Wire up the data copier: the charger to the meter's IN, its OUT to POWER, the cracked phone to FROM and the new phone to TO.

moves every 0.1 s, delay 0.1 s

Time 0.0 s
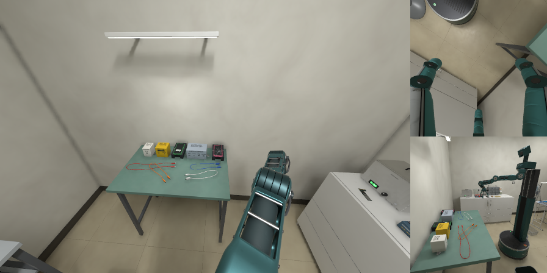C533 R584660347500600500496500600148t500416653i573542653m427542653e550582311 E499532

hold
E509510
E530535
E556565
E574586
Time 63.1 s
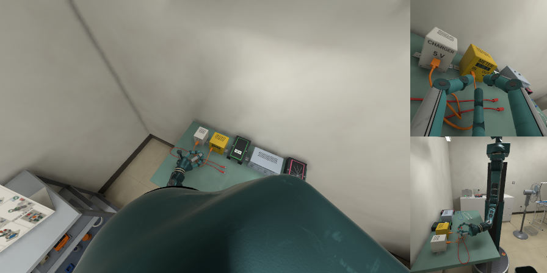C558 R498693339575515564566491425022t500481652i516509652m483510652e496648242 E462557

hold
R500497500
R500491500e500491499
R500483500e500482500
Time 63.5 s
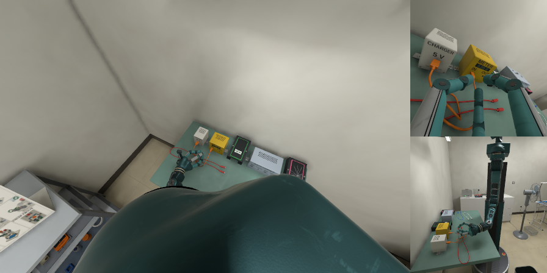C558 R498692340575514564565491425022t500481652i516509652m483510652e497648242 E462557

R500479500e500477500
R500480500e500479500
R500487500e500485500
hold
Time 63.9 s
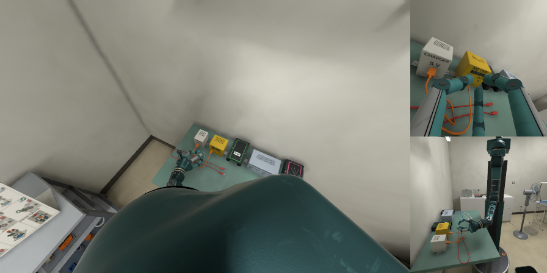C558 R498693340575514564566491425022t500481652i516509652m483510652e496648242 E462557

R500499500
hold
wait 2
Rt500494503i506503503m495503503
Rt500475506i522513506m478513506
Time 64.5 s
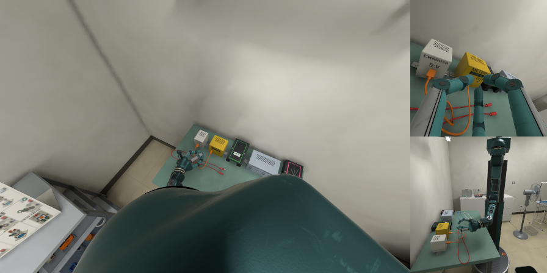C558 R498693340575514564565491425022t500480652i517510652m483510652e496648242 E462557

Rt500454504i542524504m459524504
Rt500445498i548528498m452528498
Rt500460494i537521494m463521494
Rt500478494
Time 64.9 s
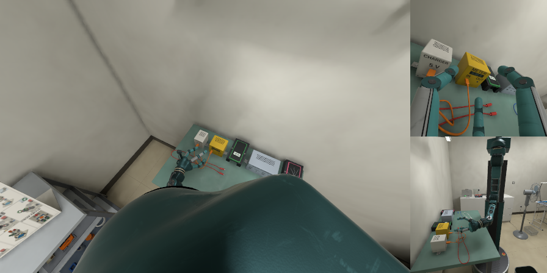C558 R498693339575514564565491425123t500428657i560535657m440535657e496648242 E462557

Rt500492497
hold
hold
Rt500501500
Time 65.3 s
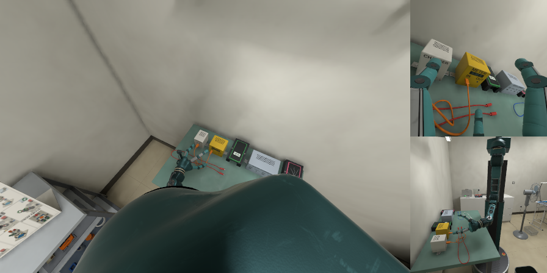C558 R498693340575514564565491425148t500415652i573542652m427542652e496648242 E462557

Rt500505500i498499500m502499500
R502499499501501502500t500511500i494496500m507496500
R504496498502504504500t500513500i490494500m511494500
R508492497504509509500t500510500i490494500m510494500
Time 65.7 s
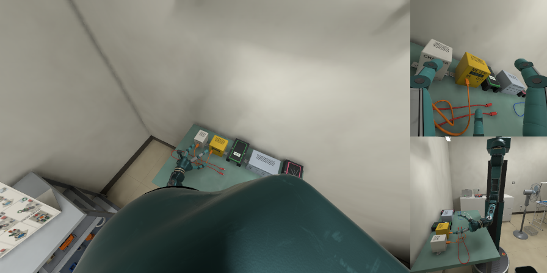C558 R498693339576515563565493424140t500423652i568539653m432539653e497648242 E462557

R512488496506513513500t500507500i490494500m510494500
R516485494508517517500t500505500i490494500m510494500
R518483491509520519500t500504500i490494500m510494500
R519482490510521520500t500505500i490494500m510494500
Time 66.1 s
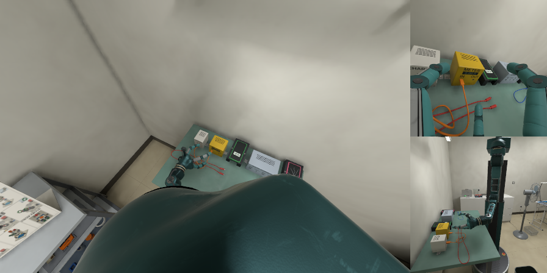C558 R504688337583527549548512413113t500433652i555532653m445532652e497648242 E462557

R520482489511522519500t500507500i490494500m510494500
R520483487512523517500t500508500i490494500m510494500
R519484487513524516500t500509500i490494499m510494498
R519485487513524514500t500509500i490494494m510494494
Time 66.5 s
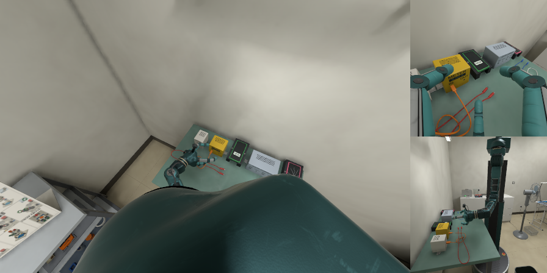C558 R513681331585544527511535407089t500441652i544525653m457525652e496648243 E462557

R519486487514525512500t500509500i490494490m510494490
R519488488514525511500t500509500i489494485m511494486
R520489489515525510500t500512494i490494489m510494489
R520492489516526508500t500512491i490495494m509495494
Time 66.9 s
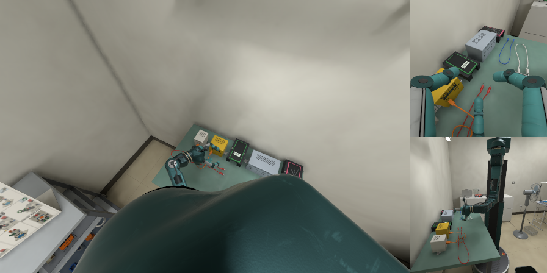C558 R521676325582557507471551419060t500453652i529517640m471517640e495648247 E462557

R520493491516526506500t500511487i491495498m509495498
R519497493517525505500t500512489i490494500m510494500
R519500495517525505500t500510493i495497500m504498500
R520504498518525504500t500508497i495497500m504497500
